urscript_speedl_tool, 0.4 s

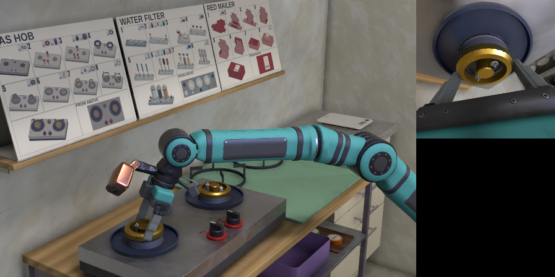R -165 706 1416, -39 91 -11, 27 0 -96, 99. Camera 831, 0 31 95, 100 0 0

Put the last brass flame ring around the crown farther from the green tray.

speedl(in_tool([0.004, -0.002, 0.010, 0.00, 0.00, 0.00]), a=5)
rq_move(49)
